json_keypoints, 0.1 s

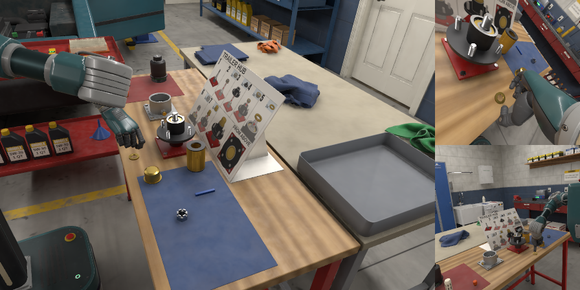R 403 -162 38, 1 -1 -100, 45 -89 1, 27, tips 16 18 107, 16 76 108, 6 43 75, -10 40 66, -22 39 60. Base. Camera 236 -1024 633, 41 71 -57, 88 -47 4
{"arm": {"points": [402.1, -161.6, 158.0, 392.6, -141.3, 37.7, 414.1, -183.4, 38.2], "thumb": [16.2, 17.5, 107.1], "index": [16.1, 76.1, 107.6], "middle": [6.2, 43.5, 74.6], "ring": [-9.7, 40.3, 66.3], "little": [-21.5, 38.7, 59.9]}, "base": [0.0, 0.0, 0.000]}

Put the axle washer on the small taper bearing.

{"arm": {"points": [400.7, -162.0, 152.5, 390.7, -140.6, 32.4, 412.4, -183.8, 32.6], "thumb": [16.4, 16.7, 107.0], "index": [16.0, 76.8, 107.5], "middle": [6.2, 43.5, 75.0], "ring": [-9.7, 41.0, 65.9], "little": [-21.4, 38.8, 60.3]}, "base": [0.0, -0.1, 0.000]}
